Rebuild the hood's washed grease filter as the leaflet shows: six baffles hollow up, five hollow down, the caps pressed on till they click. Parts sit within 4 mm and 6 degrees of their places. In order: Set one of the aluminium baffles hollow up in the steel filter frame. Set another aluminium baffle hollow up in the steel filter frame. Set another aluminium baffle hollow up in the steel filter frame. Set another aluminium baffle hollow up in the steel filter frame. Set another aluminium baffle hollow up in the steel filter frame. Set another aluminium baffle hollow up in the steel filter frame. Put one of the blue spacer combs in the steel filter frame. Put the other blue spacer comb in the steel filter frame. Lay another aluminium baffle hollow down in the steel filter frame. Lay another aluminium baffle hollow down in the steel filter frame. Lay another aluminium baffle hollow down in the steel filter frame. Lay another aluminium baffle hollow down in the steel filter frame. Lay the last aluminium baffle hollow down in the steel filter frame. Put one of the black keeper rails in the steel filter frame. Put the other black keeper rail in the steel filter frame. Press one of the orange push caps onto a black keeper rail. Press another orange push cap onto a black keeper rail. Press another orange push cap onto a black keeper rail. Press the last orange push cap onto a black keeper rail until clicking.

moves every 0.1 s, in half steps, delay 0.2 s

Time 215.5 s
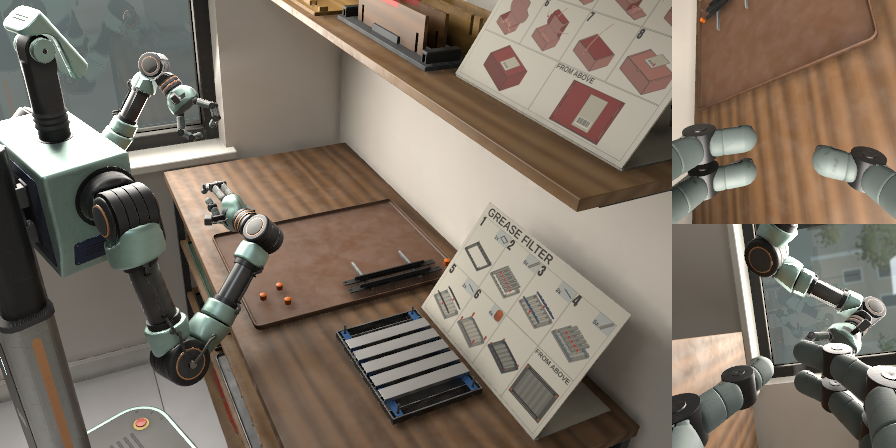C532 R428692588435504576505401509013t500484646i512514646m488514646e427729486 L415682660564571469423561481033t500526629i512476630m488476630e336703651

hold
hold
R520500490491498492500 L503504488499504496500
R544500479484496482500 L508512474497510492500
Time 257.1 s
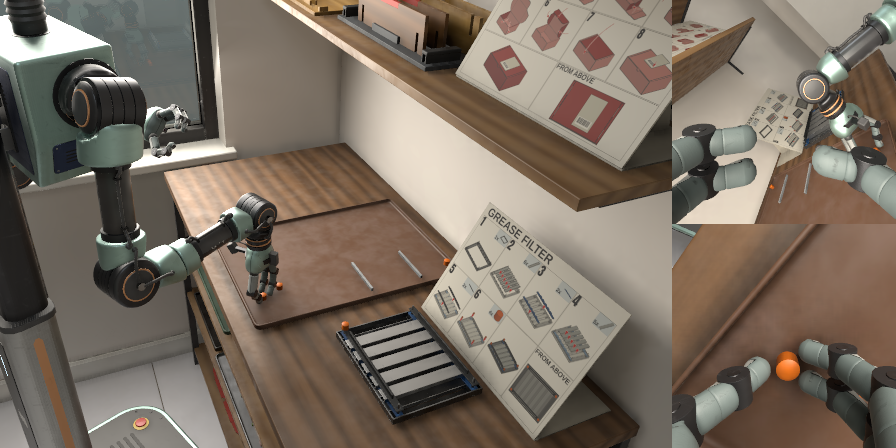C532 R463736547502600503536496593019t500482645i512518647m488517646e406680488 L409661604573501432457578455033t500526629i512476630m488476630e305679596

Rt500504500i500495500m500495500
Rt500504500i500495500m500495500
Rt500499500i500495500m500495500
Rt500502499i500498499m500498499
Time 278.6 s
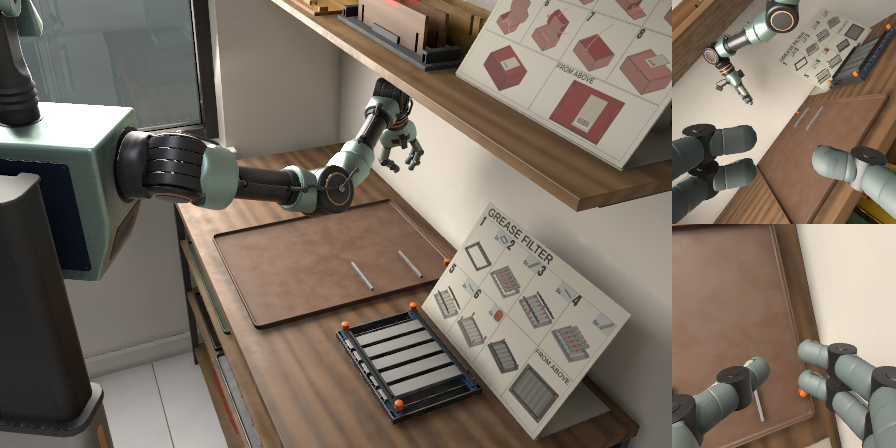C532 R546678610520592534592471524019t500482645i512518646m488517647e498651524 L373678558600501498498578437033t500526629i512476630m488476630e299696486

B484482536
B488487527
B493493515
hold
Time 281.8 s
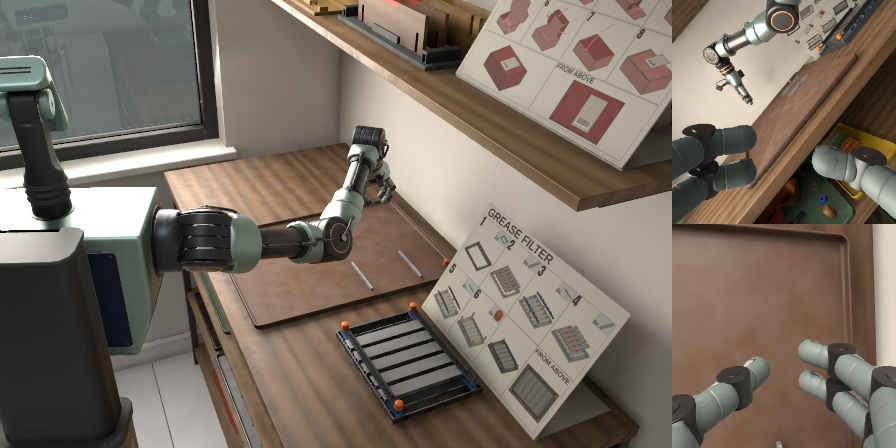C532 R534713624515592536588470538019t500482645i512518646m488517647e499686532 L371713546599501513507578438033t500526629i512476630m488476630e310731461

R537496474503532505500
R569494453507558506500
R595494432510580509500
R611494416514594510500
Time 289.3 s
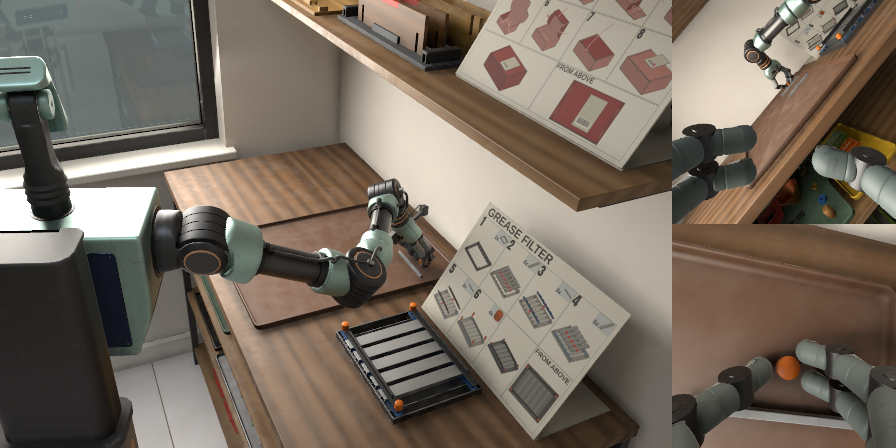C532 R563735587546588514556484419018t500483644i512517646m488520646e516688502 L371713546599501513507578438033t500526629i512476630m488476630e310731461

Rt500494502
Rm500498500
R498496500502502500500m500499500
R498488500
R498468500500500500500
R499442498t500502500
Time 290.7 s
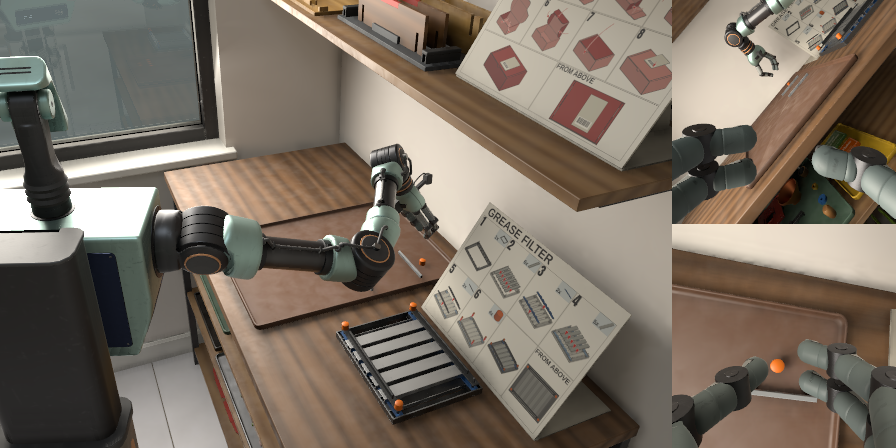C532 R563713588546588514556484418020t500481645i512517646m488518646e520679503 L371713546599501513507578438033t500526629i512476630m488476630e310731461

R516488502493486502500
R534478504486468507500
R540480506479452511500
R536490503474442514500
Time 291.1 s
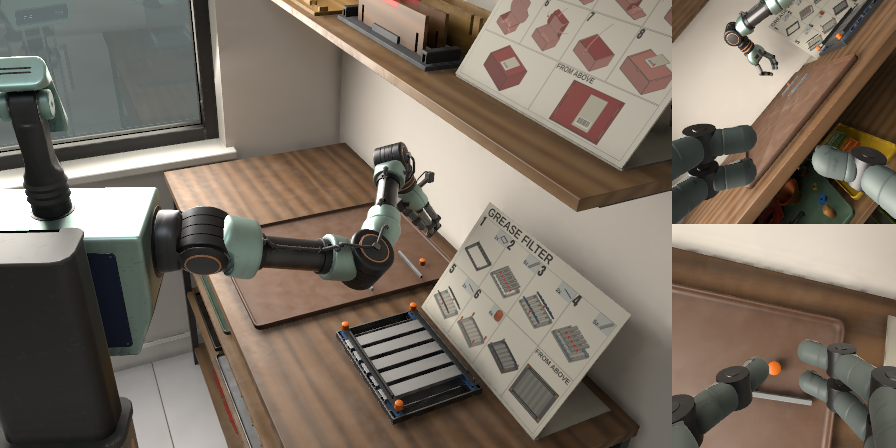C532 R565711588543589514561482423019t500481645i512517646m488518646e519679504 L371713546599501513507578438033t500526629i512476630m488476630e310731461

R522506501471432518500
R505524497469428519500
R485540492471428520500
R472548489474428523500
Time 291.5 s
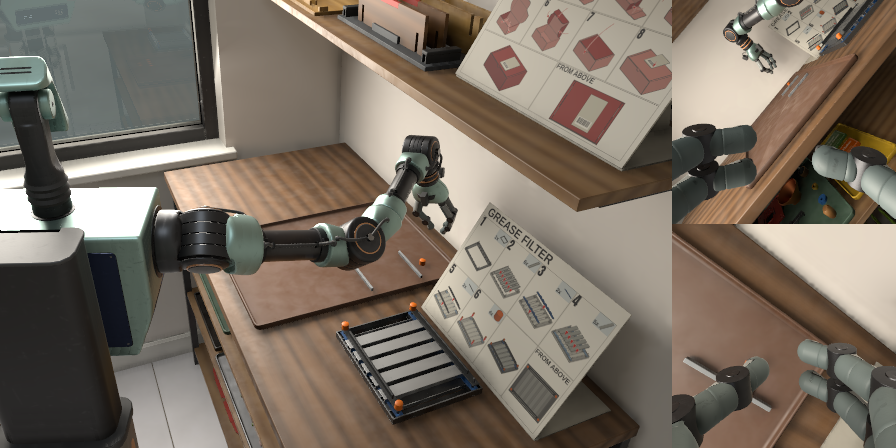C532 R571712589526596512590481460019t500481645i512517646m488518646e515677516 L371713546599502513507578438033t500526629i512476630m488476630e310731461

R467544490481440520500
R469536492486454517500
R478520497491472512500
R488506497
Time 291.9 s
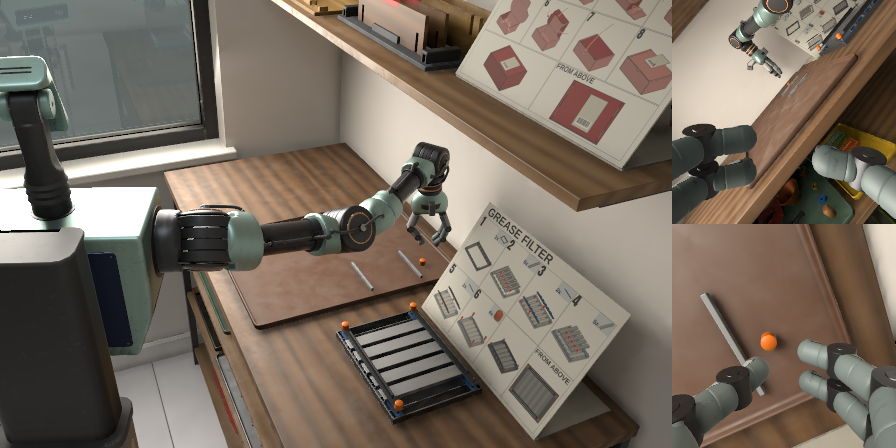C532 R566721587507600503599492507019t500481645i512517646m488518646e511675525 L371713546599502513507578438033t500526629i512476630m488476630e310731461

hold
R499498496
hold
R499510498
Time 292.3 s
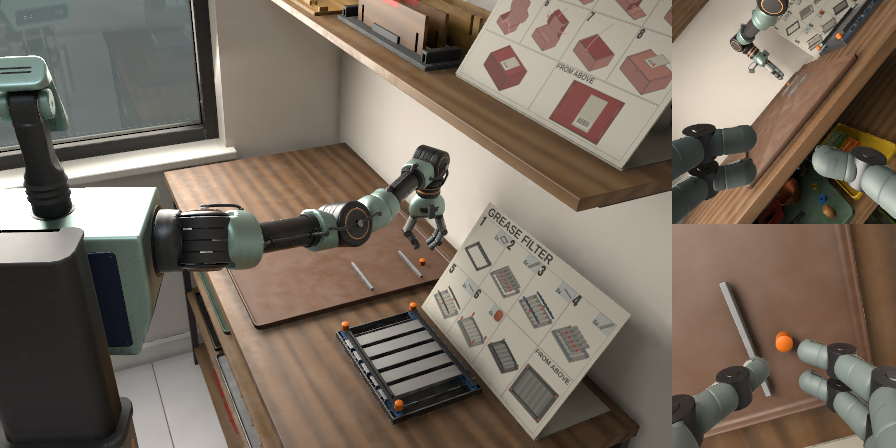C532 R564724587503600500599497516019t500481645i512517646m488518646e509673528 L371713546599501513507578438033t500526629i512476630m488476630e310731461

R497530497
R497544495502500499500
R497546495
R499536496
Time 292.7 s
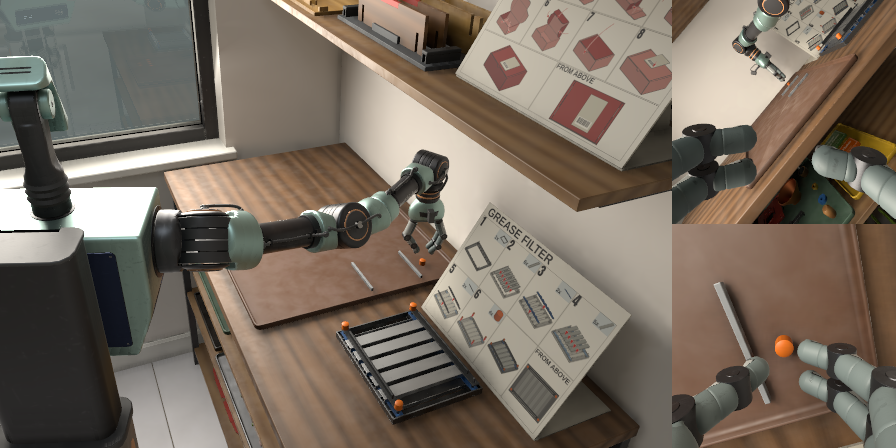C532 R563728587503600500599497516019t500481645i512517646m488518646e509674528 L371713546599501513507578438033t500526629i512476630m488476630e310731461

R498522500
R496512499
hold
hold
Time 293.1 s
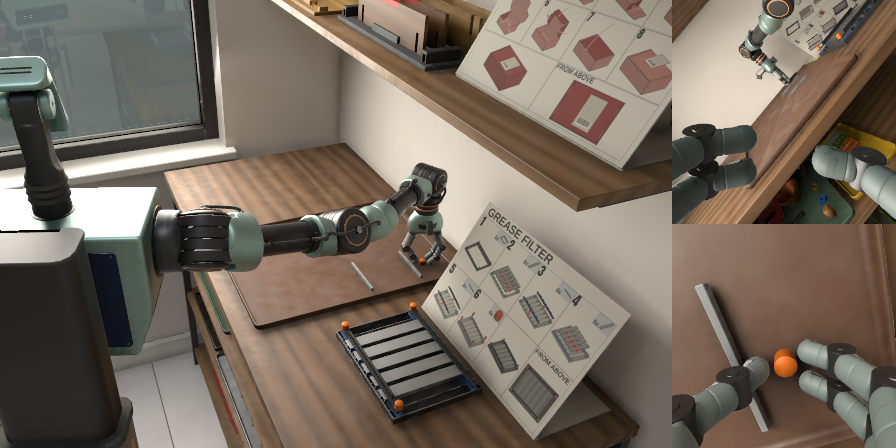C532 R564735587504600501599496516019t500481645i512517646m488518646e508677527 L371713546599501513507578438033t500526629i512476630m488476630e310731461

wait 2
Ri500499500
Rt500505500i500495500m500496500
R499498498498502500500
Rt500505500i500495500m500496500
R497496497t500505500i500495500m500495500
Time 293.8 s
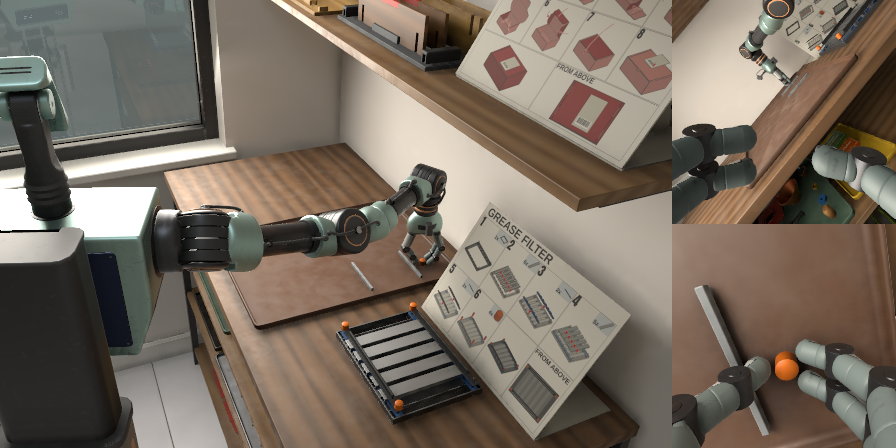C532 R564736587504600501599496516015t500484645i512515647m488516646e508678527 L371713546599501513507578438033t500526629i512476630m488476630e310731461

Rt500505500i500495500
Rt500501500i500499500m500499500
Rt500505497i500496498m500496498
Rt500510495i500492497m500492497
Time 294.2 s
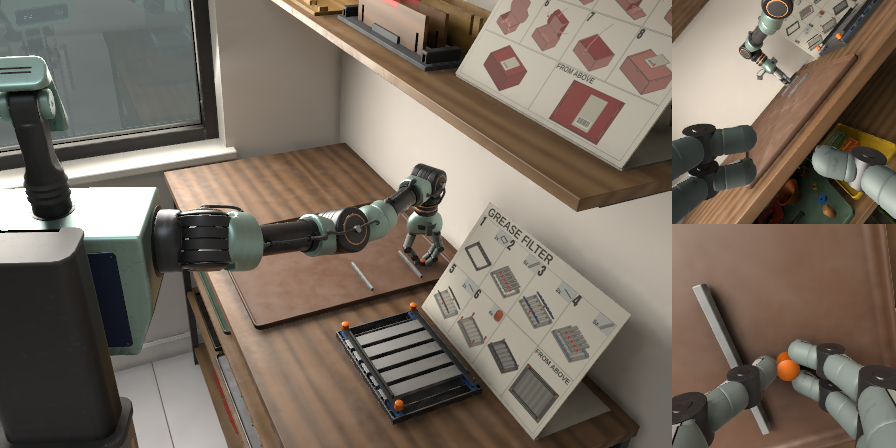C532 R564736587504600500599496515008t500487646i512511647m488513647e508677527 L371713546599501513507578438033t500526629i512476630m488476630e310731461

R496496499t500514493i500490495m500490495
R496492499m500490496
R497478497t500511495i500493497m500488495
R499460498500498500500
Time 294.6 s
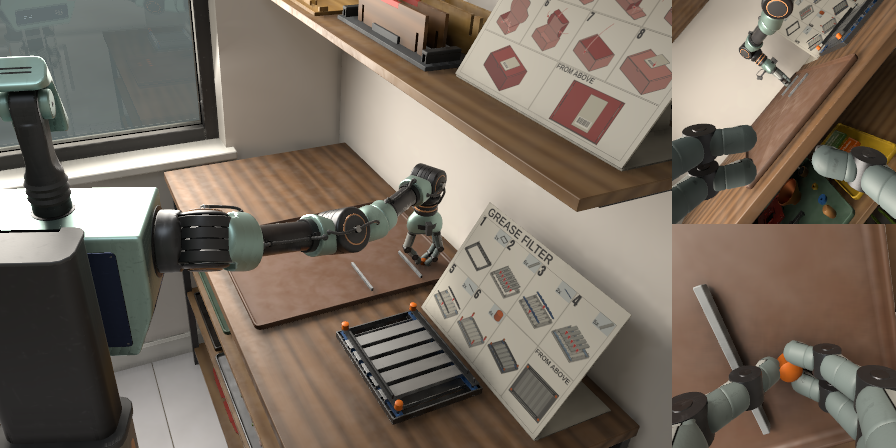C532 R563736587504600500599496515003t500490644i512508645m488512646e508677527 L371713546599501513507578438033t500526629i512476630m488476630e310731461

R495442495503492497500
R489432495505484495500
R469452491506472493500
R449476490504460493500
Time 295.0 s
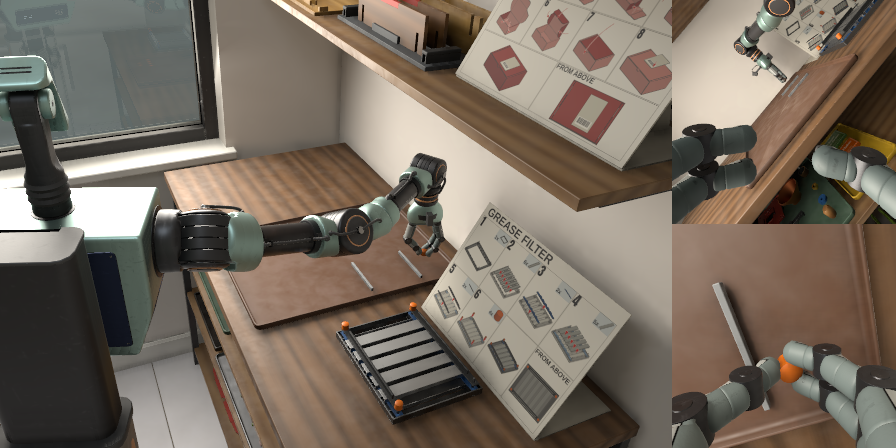C532 R563727587506600502598494519003t500490644i512508645m488512646e509677525 L371713546599501513507578438033t500526629i512476630m488476630e310731461

R433494486501454494500
R428500485499456498500
R430506483498464501500
R455504489498478501500
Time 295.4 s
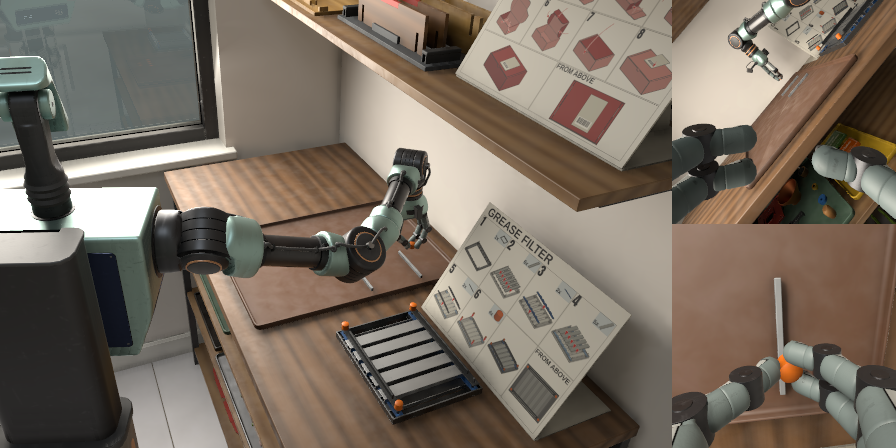C532 R551723585510599506587489548003t500490644i512508645m488512646e517681509 L371713546599502513507578438033t500526629i512476630m488476630e310731461

hold
R499498498500500502500
hold
R499496498
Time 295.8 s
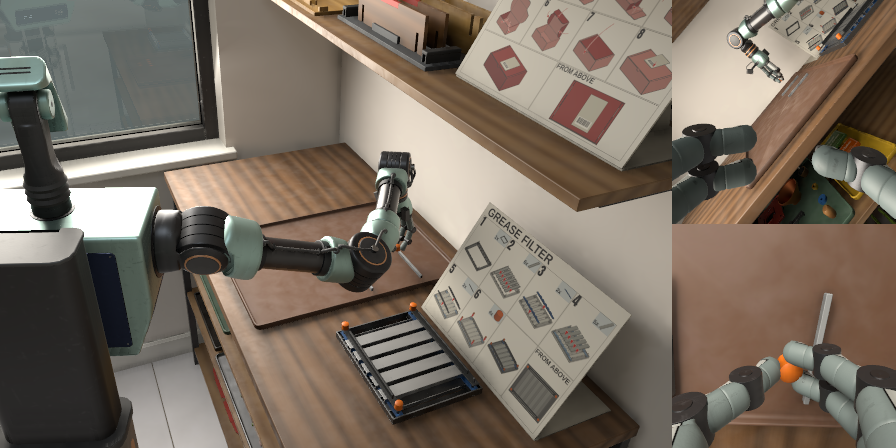C532 R545723583509599505582490557003t500490644i512508645m488512646e518681505 L371713546599501513507578438033t500526629i512476630m488476630e310731461

R499486498e500492502 L497490497e500490500
R499472498e500476502 L497474497e500476500
R499456498e500462502 L499458498e500462502
R499446498e500456502 L499446498e499458504
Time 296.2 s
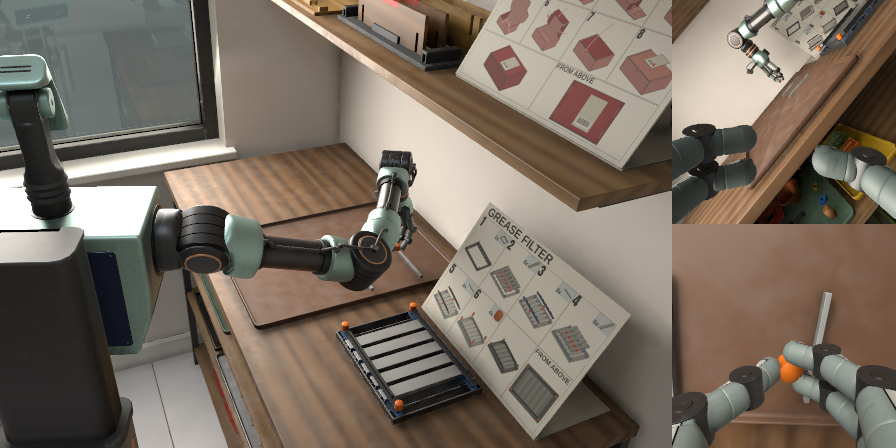C532 R545722583508600505582490556003t500490644i512508645m488512646e518681506 L371712546599501513507578438033t500526629i512476630m488476630e310730461

R499446498e500456502 L499448498e499456504
R499450498e500456502 L499452498e500456502
R499454498t500510496i500494498m500487495e500458502 L499454498e500458500
R499454498e500458502 L499454498e500458502
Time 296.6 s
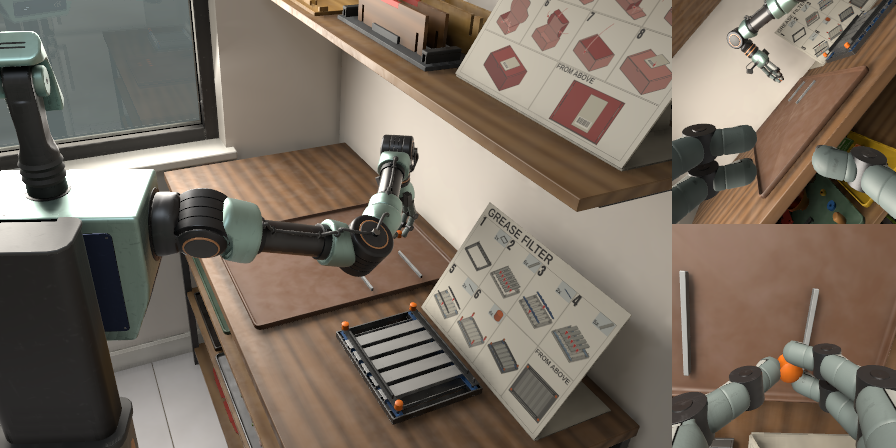C532 R545712583508600505582490556003t500490644i512508645m488512646e518672506 L371702546599502513507578438033t500526629i512476630m488476630e309722462

R499456498e500460502 L499458498e500458500
R497458497e500460502 L499460498e502458500
R497462497e498460500 L499462498e502458499
R499472498e498468500 L497474497e504462499
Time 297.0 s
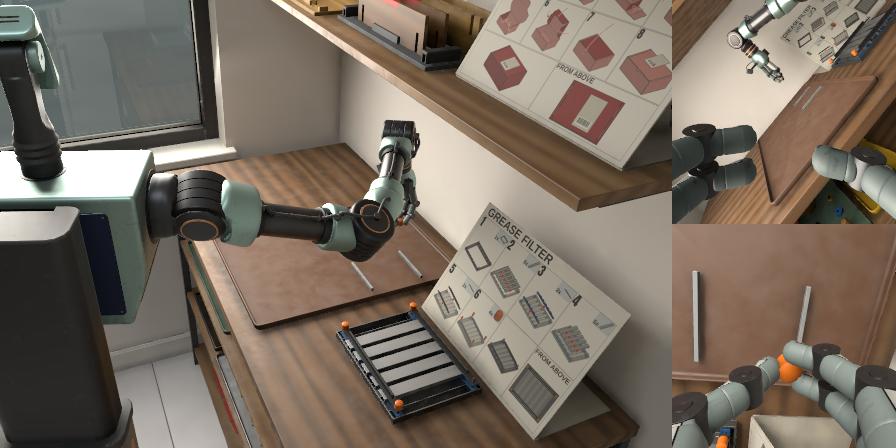C532 R546703583508600505582490556003t500490644i512508646m488512646e518663506 L371693546599502513507578438033t500526629i512476630m488476630e309713462

hold
L499498498
R497498497
L498496500
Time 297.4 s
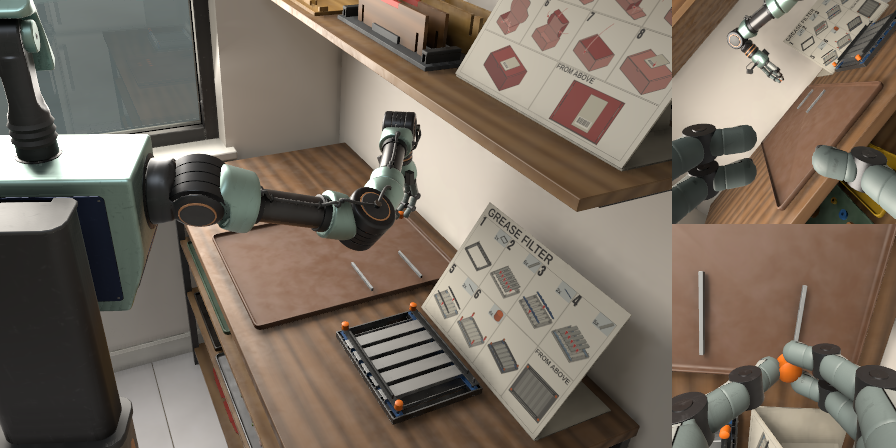C532 R546699583508600505582490556003t500490644i512508646m488512646e518656506 L371689546599501513507578438033t500526629i512476630m488476630e310706461

hold
B499500498
B495501489
B489502475
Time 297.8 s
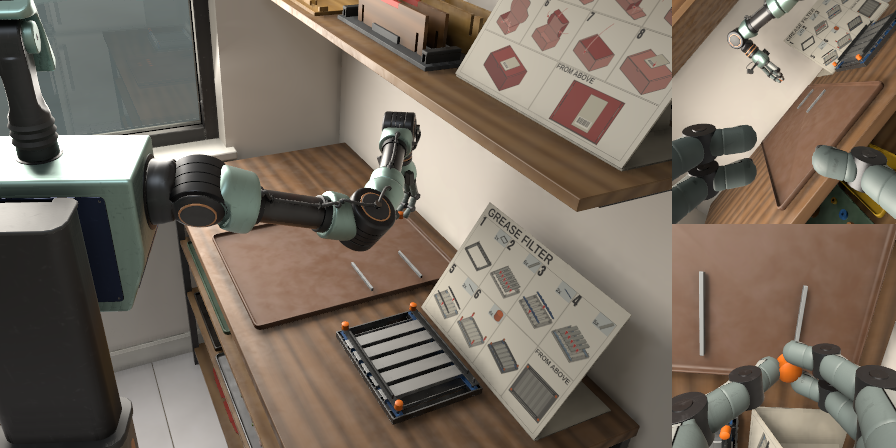C532 R545699583508600505582490556003t500490644i512508646m488512646e518656506 L371688546599501513507578438033t500526629i512476630m488476630e310706461

B482504459
B476505446
B471507434
B469507430
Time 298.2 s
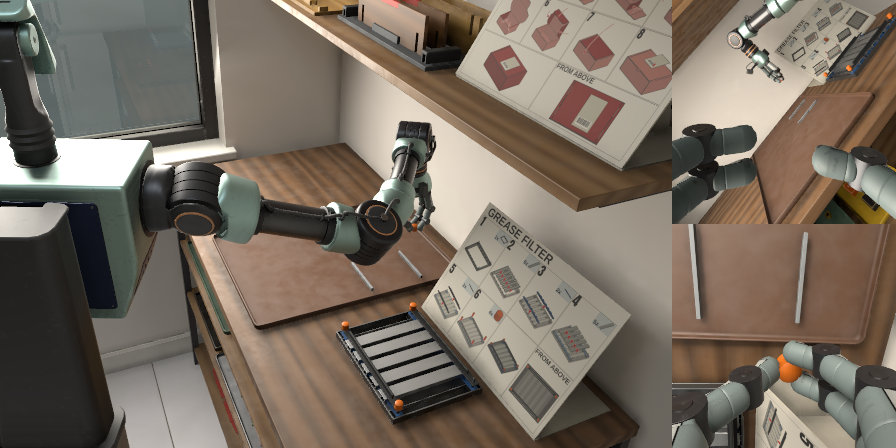C532 R557699559509600504588490547003t500490644i512508646m488512646e522656484 L380689541600502502500578437033t500526629i512476630m488476630e309706463

B468508427
B469508429
B472507435
B477505445
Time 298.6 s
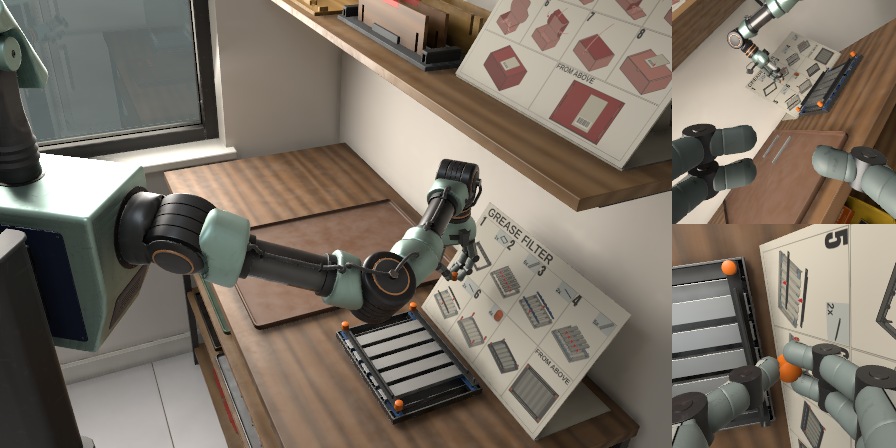C532 R570698515509600503595490530003t500490644i512508646m488512646e522656453 L392688529599502484489578438033t500526629i512476630m488476630e309706465

Rm500487494 B483504459
B489503474
hold
hold
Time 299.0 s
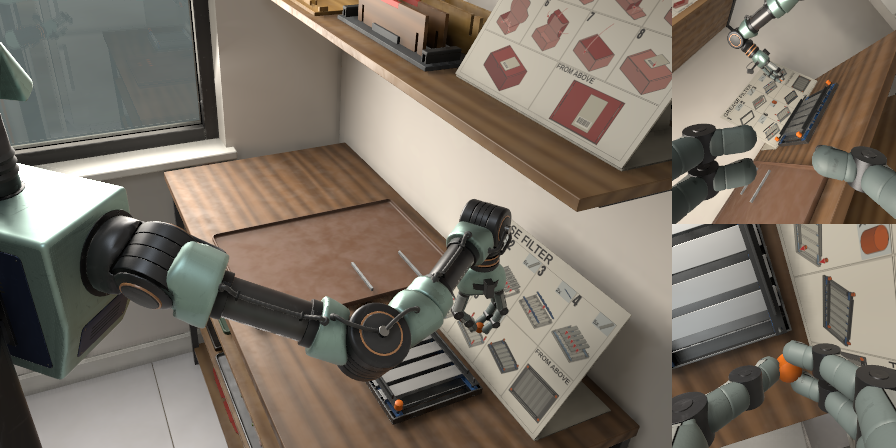C532 R575698478510600502598490516003t500490644i512508646m488512646e517656422 L401688519595502470480578441033t500526629i512476630m488476630e310706468

hold
hold
hold
hold
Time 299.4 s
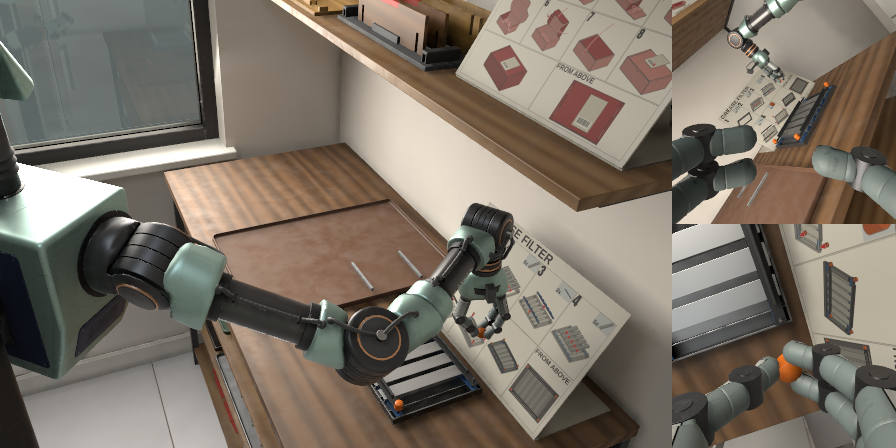C532 R575699477510600501598490515003t500490644i512508646m488512646e517656419 L401689519595501469479578441033t500526629i512476630m488476630e310706469

hold
hold
hold
hold
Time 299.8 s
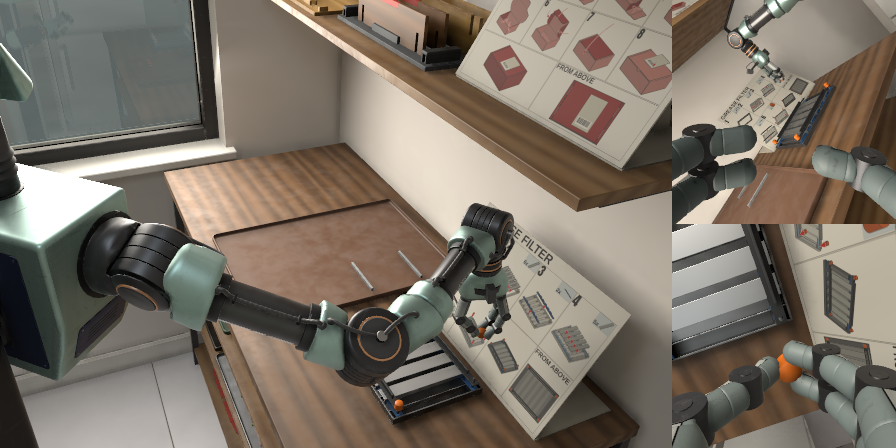C532 R575698477510600501598490515003t500490644i512508646m488512646e517656418 L401688519595501469479578441033t500526629i512476630m488476630e309706469

hold
R497502497 L498504498
R498514498e500520502 L496516499e500518500
R496532499e500538502 L496532499e500536502
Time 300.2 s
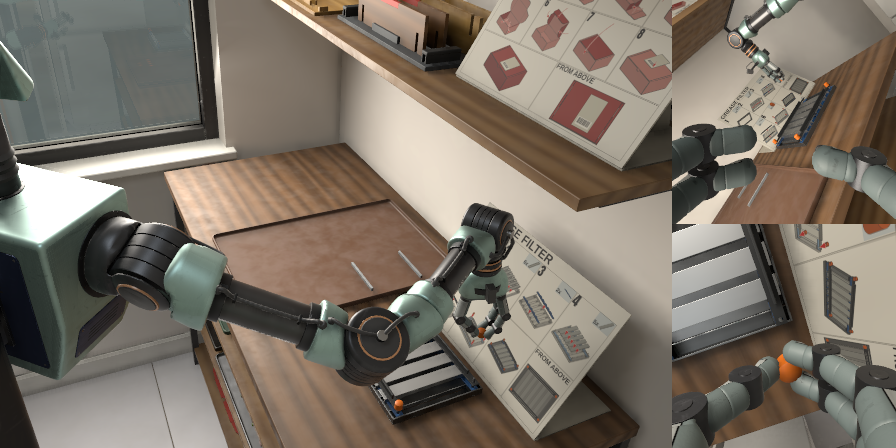C532 R575699477510600501598490515003t500490644i512508646m488512646e517656418 L401688519595502469479578441033t500526629i512476630m488476630e309706469

R496546499e500548502 L498546498e500546500
R498548498e498546500 L498550498e503544497
R498548498e498548502 L498552498e503544497
R498540498e500544502 L498542498e502542502
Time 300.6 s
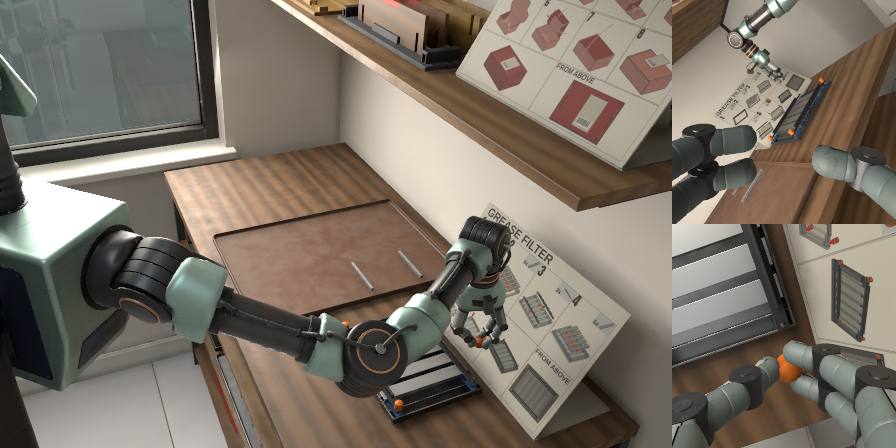C532 R575707477510600501598490515003t500490644i512508646m488512646e516662418 L401696519595501469479578441033t500526629i512476630m488476630e309712468

R498538498e500544502 L498540498e502542502
R498536498e500542502 L498538498e500542502
R496540499e500544502 L498540498e500544502
R496536499e500544502 L498538498e500544502
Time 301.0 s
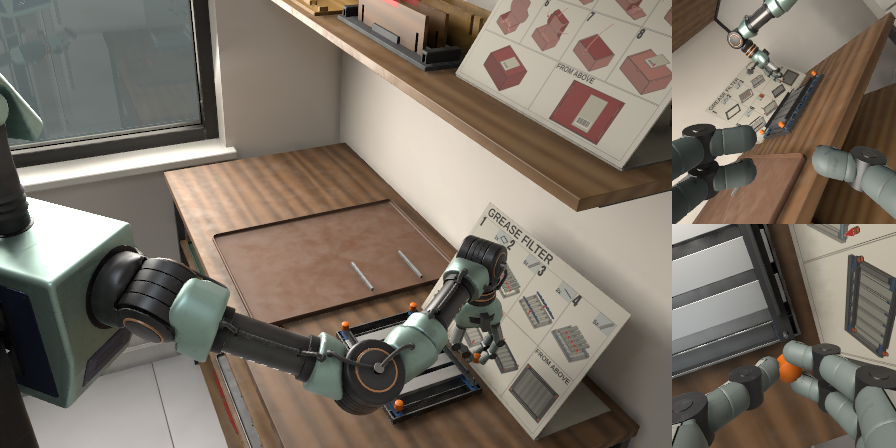C532 R575716477510600501598490515003t500490644i512508646m488512646e516672418 L401706519595501469479578441033t500526629i512476630m488476630e310721468

R498528498e500540502 L498528498e497542507
L496514499e497526507
hold
hold
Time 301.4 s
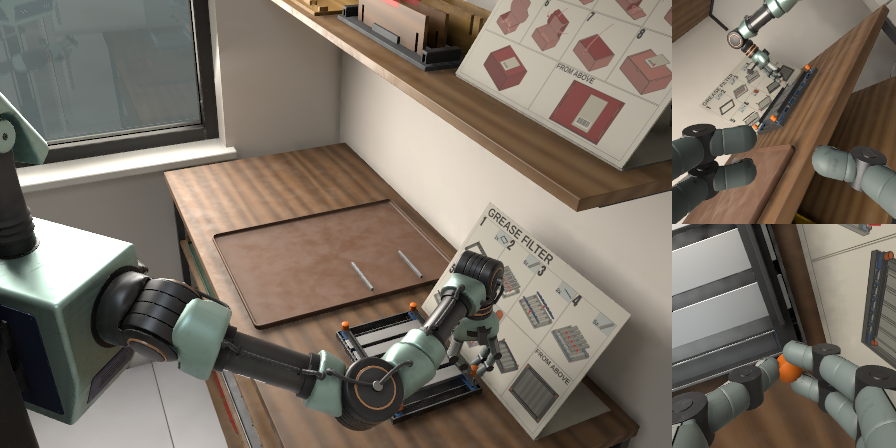C532 R575724477510600501598490515003t500490644i512508646m488512646e516680418 L401713519595502469479578441033t500526629i512476630m488476630e310730468

L498500498
hold
R498500498
R498504500497500495500
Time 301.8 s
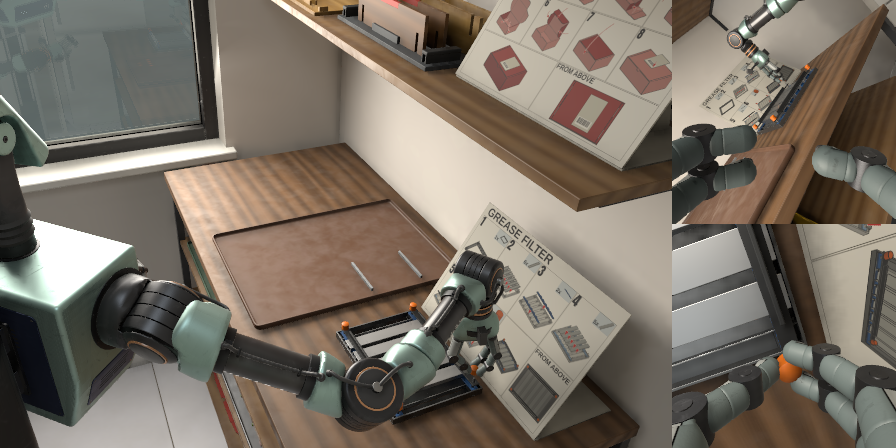C532 R575723477510600501598490515003t500490644i512508646m488512646e517681418 L401713519595501469479578441033t500526629i512476630m488476630e309731469

R498510502494500491500
R498514502492500490500
R498516502491500488500
hold
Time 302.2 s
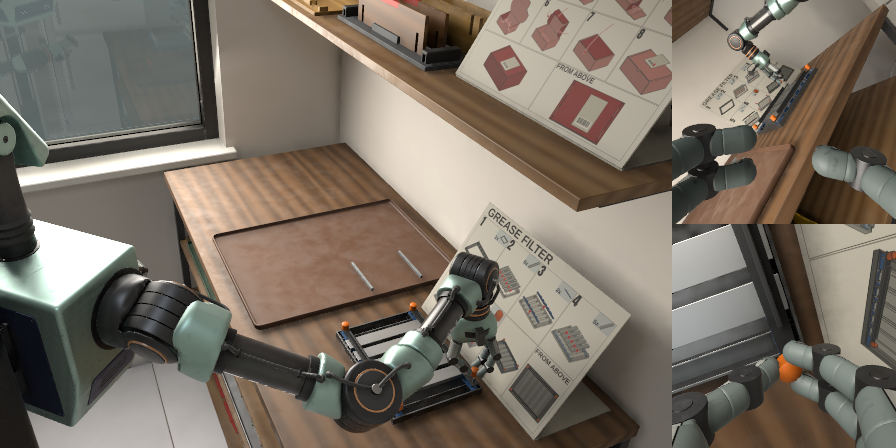C532 R575725477514599498598487516003t500490645i512508646m488512646e516682419 L401713519595501469479578441033t500526629i512476630m488476630e309731469

R498502500
hold
Ri500495499m500486494
hold
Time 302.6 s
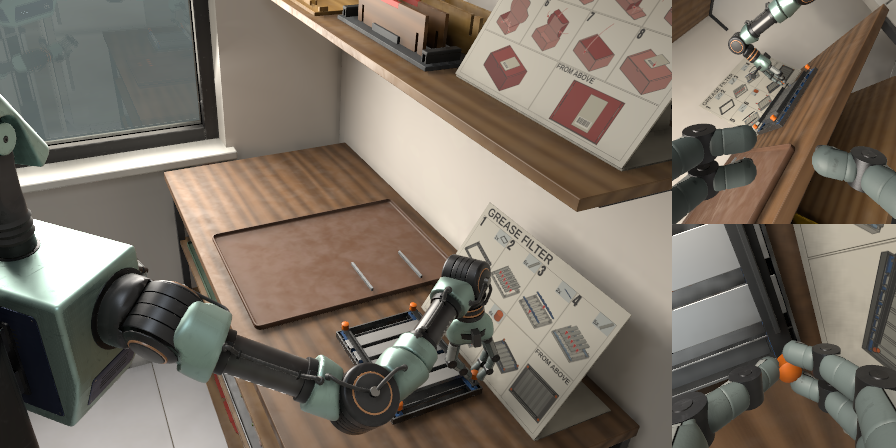C532 R576727478518598495597483516003t500490645i512508646m488512646e515685420 L401713519595502469479578441033t500526629i512476630m488476630e309731469

R500496498
R500496498500500502500
R500500498499500504500
R500506498
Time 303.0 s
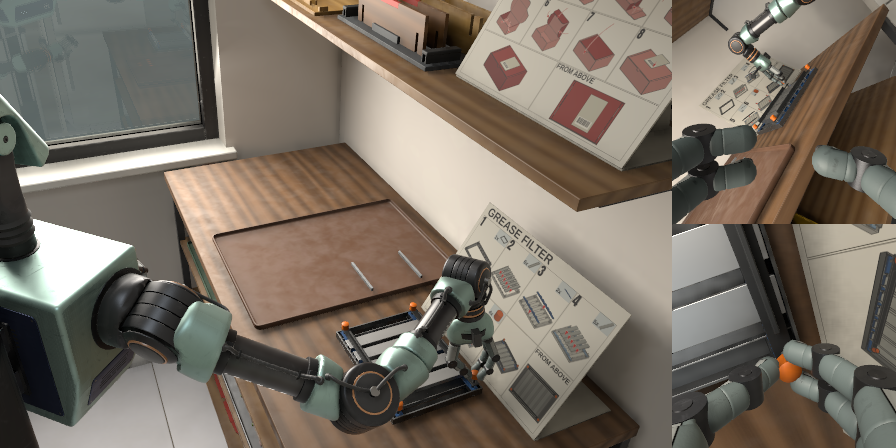C532 R576727478518598495597483516003t500490645i512508647m488511646e515685420 L401713519595502469479578441033t500526629i512476630m488476630e309731468

R500510500
R498514498
R498516498
R498514498
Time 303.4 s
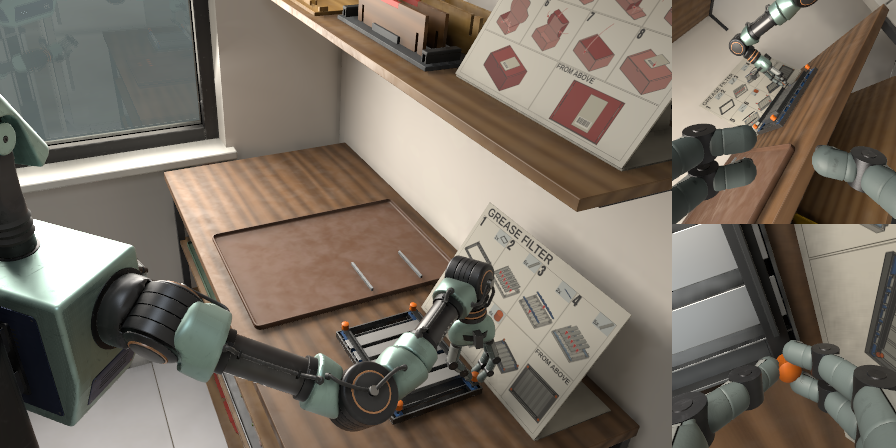C532 R576729478516599495598485516003t500489645i512508646m488511646e515686422 L401713519595501469479578441033t500526629i512476630m488476630e309731468

R498510498
R498514498
hold
hold
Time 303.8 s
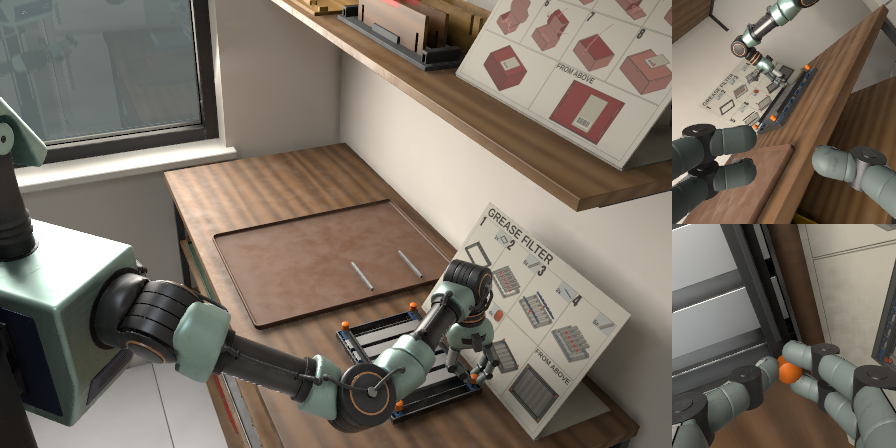C532 R576730478517598495597484516003t500490644i512507646m488511646e515687422 L401713519595501469479578441033t500526629i512476630m488476630e309731468

R500514498
R500516498
R500518498
hold
hold
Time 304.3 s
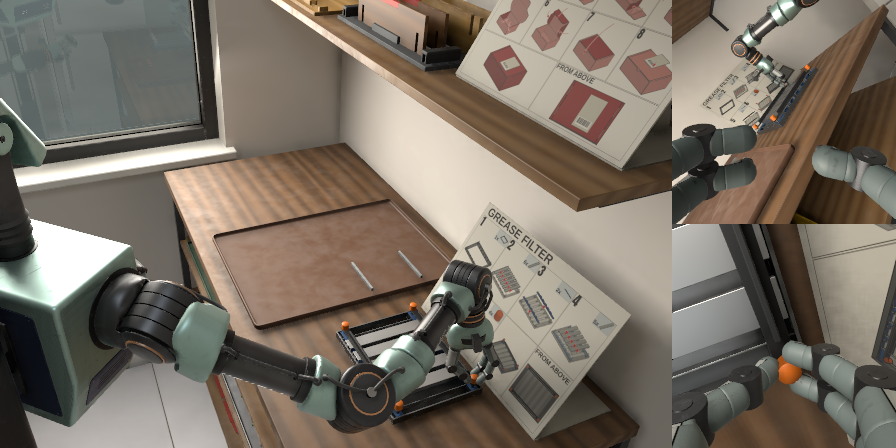C532 R576730478517598495597484516003t500490644i512507645m488511646e514687422 L400713519595501469480578441033t500526629i512476630m488476630e309731469

R500510498t500508497i500497499m500490496
R498502498t500503499i500499500m500497499
R498496498500500500500t500499500i500501500m500501500
R498492498t500498500i500502500m500502500
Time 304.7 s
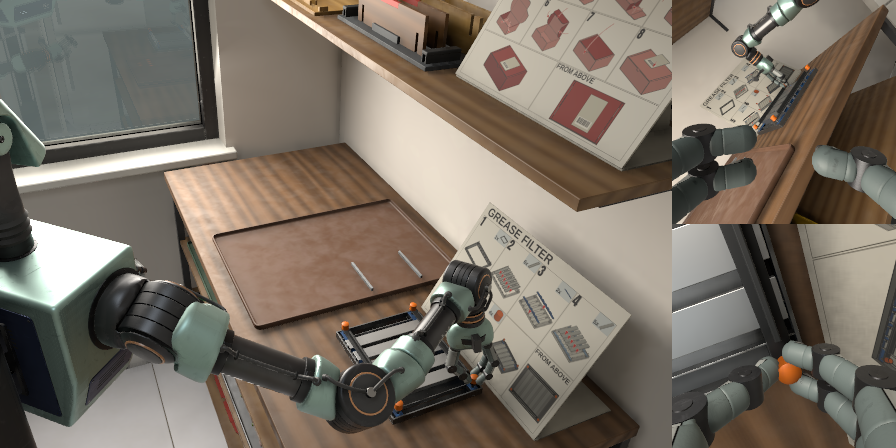C532 R576730478517598495597484516003t500490645i512507645m488511646e515687422 L400713519595501469480578441033t500526629i512476630m488476630e309731469

R497492497t500497500i500503500m500502500
R498490498t500496500i500504500m500503500
R498482498t500495500i500508501m500504500
R498472498i500508501m500504500
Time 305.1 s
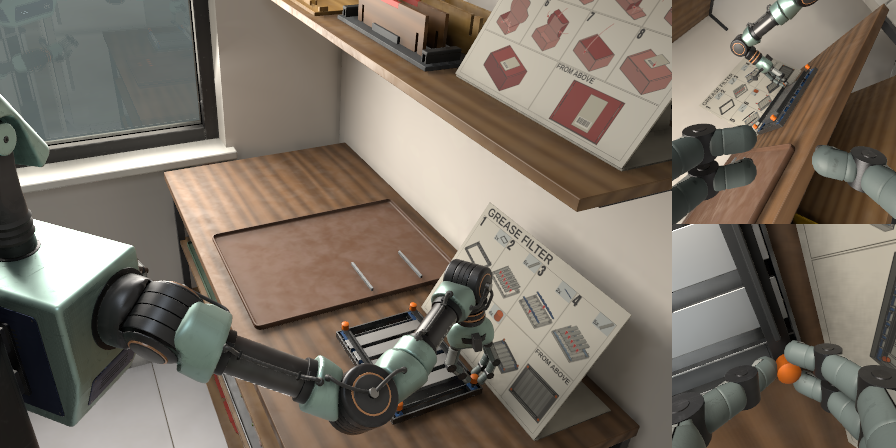C532 R576730478517598495597484516008t500487645i512509645m488514646e515686421 L401713519595502469479578441033t500526629i512476630m488476630e309731469

R502464500i500505500m500501500
R506464501i500502500
R519478502
R528492504
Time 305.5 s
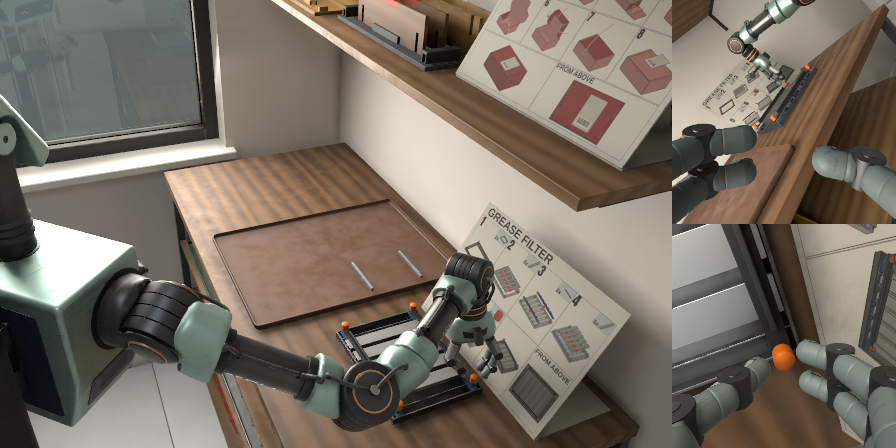C532 R577724478517598495597484516018t500482645i512517646m488518646e516684422 L401713519595501469479578441033t500526629i512476630m488476630e309731468

R519508504
R506514501500500498500
R500516498 L498498498
R498512498
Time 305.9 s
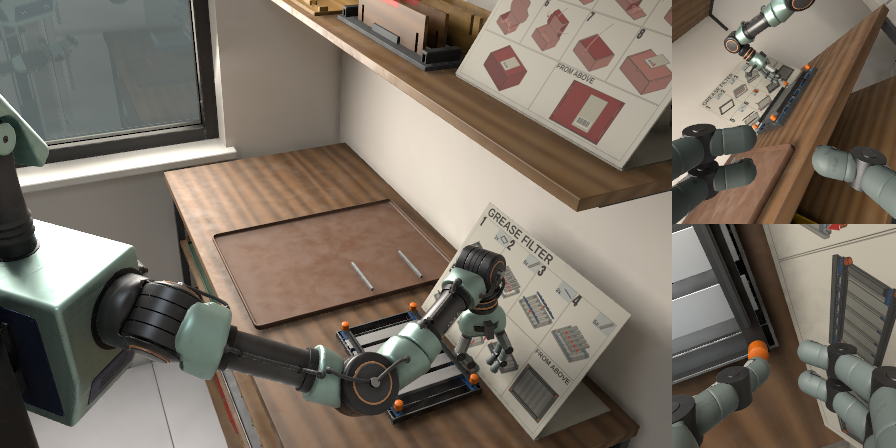C532 R581723479517599495597484516018t500482645i512517646m488517646e516685427 L401713519595502469479578441033t500526629i512476630m488476630e309731468

R496510499t500499501
R498512498
Rt500496502
hold
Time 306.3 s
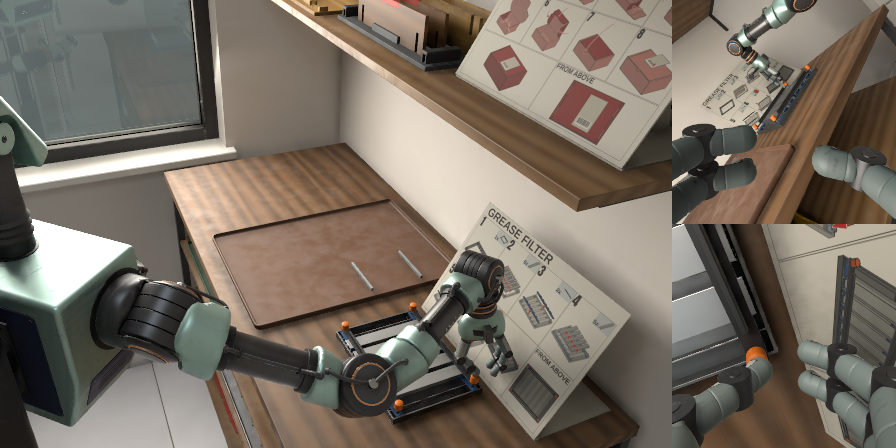C532 R581726479518598495597483516016t500484644i512517646m488517646e515686427 L401713519595501469479578441033t500526629i512476630m488476630e309731468

Rt500494503
hold
Rt500493503
R500510498
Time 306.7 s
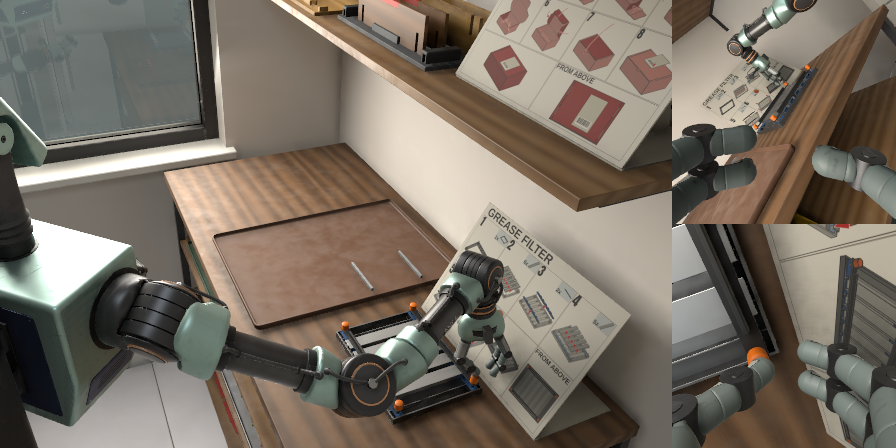C532 R581726479517598495597483516016t500485644i512517646m488517646e515686427 L401713519595501469479578441033t500526629i512476630m488476630e310731469

R500512498t500492503
R497514497t500491503
R497516497
Rt500489504
R497518497
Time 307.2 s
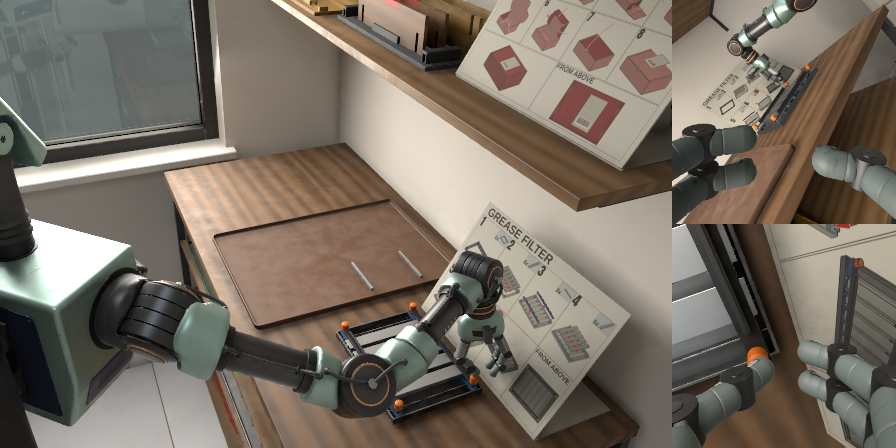C532 R581726479518598495597483516015t500485644i512517646m488517646e515686427 L401713519595501469480578441033t500526629i512476630m488476630e310731469

Rt500487504
Rt500486505
Rt500485505
Rt500484505
R499516496t500479505i500504501m500505501
R499512496t500468503i500513500m500513500
R497504497t500461501i500515500m500515500
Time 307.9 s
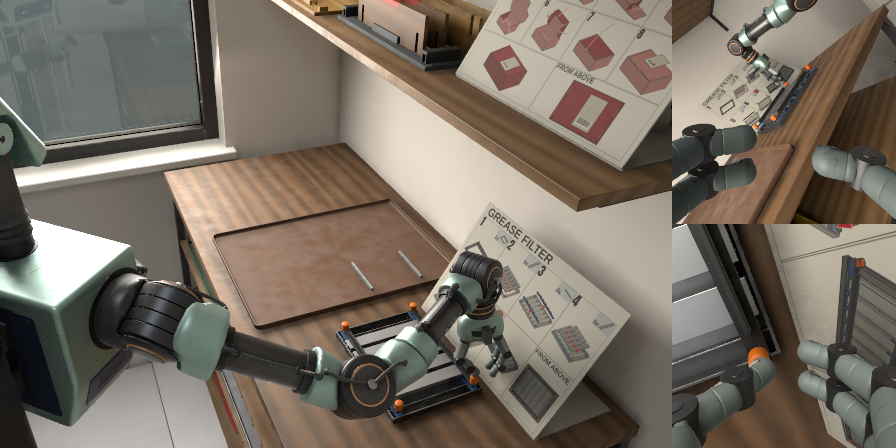C532 R580726479518598496597483516015t500485644i512517646m488517646e515686427 L401713519595501469480578441033t500526629i512476630m488476630e310731469

R493490497t500461501
R496470499500500498500t500483499
R494442499t500510500
R486430501502500498500t500517500
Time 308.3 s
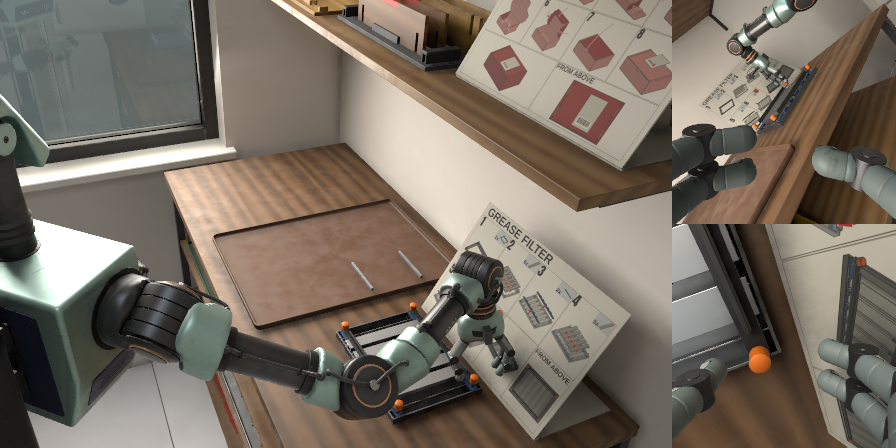C532 R581725478517598495597484516066t500449646i512532646m488531646e515686427 L401713519595502469479578441033t500526629i512476630m488476630e309731469

R472432502503502497500t500514500
R458440505505502497500
R442448506504502499500
R429454505
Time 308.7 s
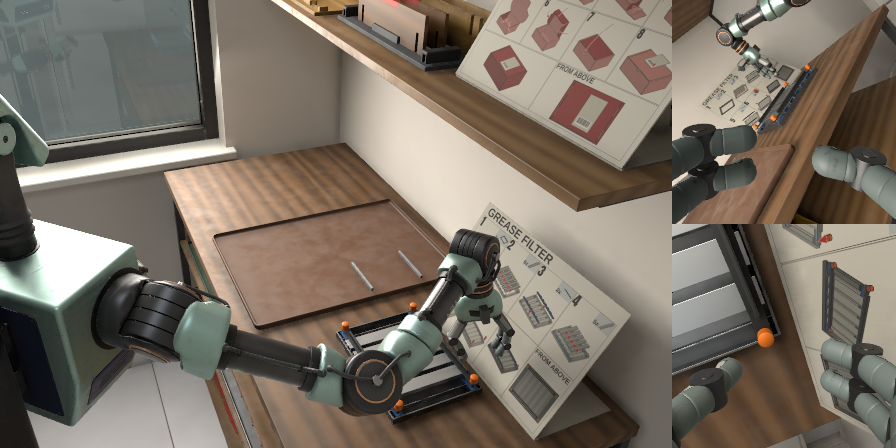C532 R577712479519598497597481515052t500464646i512533646m488533646e517682425 L401713519595501469479578441033t500526629i512476630m488476630e309731469

R416462501
R414470498497498503500
R423478496
R444486497497498505500
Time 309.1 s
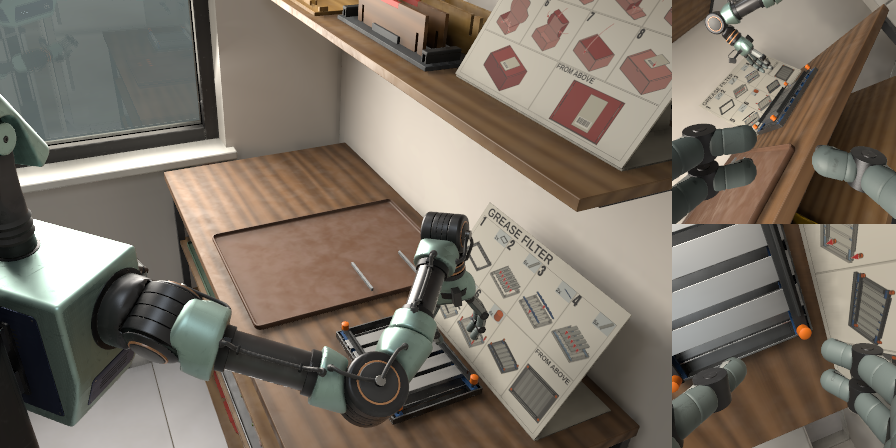C532 R562704480520598497597481514050t500466646i512533646m488533646e518675416 L401713519595501469479578441033t500526629i512476630m488476630e309731469

R469492496
hold
hold
R498498498500500500500
